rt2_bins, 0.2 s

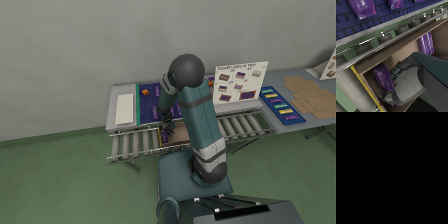R 323 144 863, -47 46 -76, 9 -83 -56, 29, tips 16 23 124, 21 67 126, 4 67 125. Base. Head -7 56. Camera 11 165 1610, 56 -7 -83, -12 -99 0

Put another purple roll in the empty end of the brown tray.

0 127 128 111 128 128 128 217 129 130 127 128 127 128 128 127 128 128 128 128 128 128
